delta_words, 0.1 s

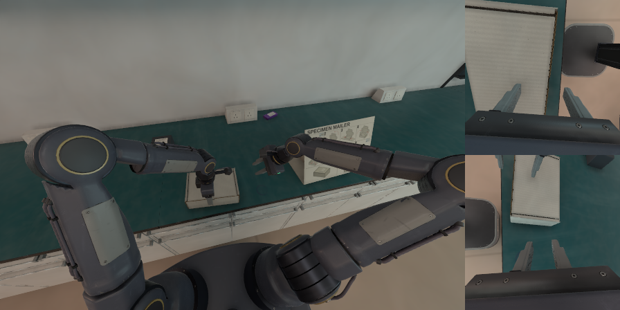R 107 544 405, -48 85 22, -22 -36 91, 33. L -100 629 331, 0 100 0, 13 0 -99, 76. Base. Camera 741, 0 75 66, 100 0 0

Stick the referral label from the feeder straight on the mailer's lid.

R right 7 up 7 away 8 tipnear 7 cw 4 tipright 6 L left 16 up 42 near 13 tipaway 0 B500500500
